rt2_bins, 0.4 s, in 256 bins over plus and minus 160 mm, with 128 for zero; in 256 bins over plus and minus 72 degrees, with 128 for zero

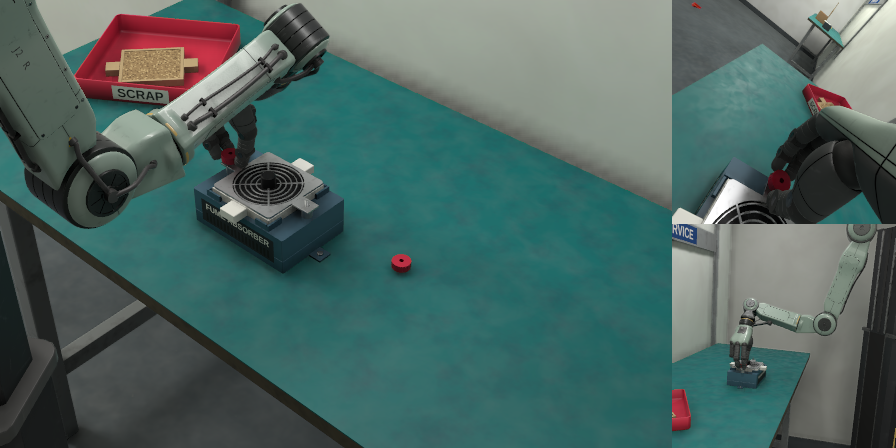R 511 -120 100, -1 0 -100, 55 84 -1, 22, tips 19 35 149, 31 76 150, 8 76 150, -13 48 79. Base. Camera -693 -530 992, 76 16 -63, 21 -98 1

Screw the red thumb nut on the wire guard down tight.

0 127 129 128 128 128 66 249 130 148 120 126 118 124 127 118 123 128 128 123 128 128 128
